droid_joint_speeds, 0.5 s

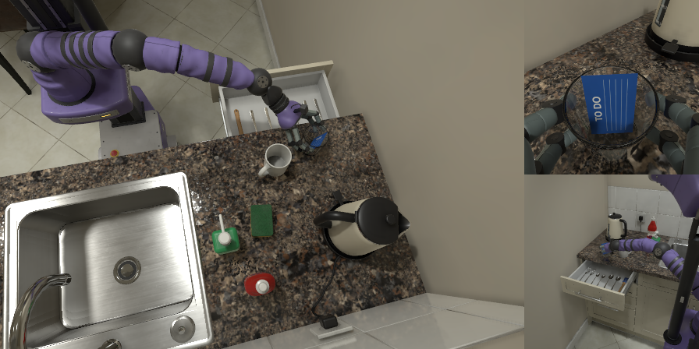R joints -60 62 19 50 103 -29 -18, 464 765 203, 59 61 -53, 72 -69 0, 69, tips 18 -43 146, 18 42 146, -18 40 146, -18 -41 146. Torso joints 492. Camera 795 459 1060, -27 13 -95, 22 97 7

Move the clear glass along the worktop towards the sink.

[0.03, -0.04, 0.07, -0.02, 0.06, -0.06, -0.12, 0.58, 0.000, 0.013, -0.004, 0.000, -0.017, -0.006, 0.000, -0.016, -0.006, 0.000, 0.017, -0.008, 0.000]
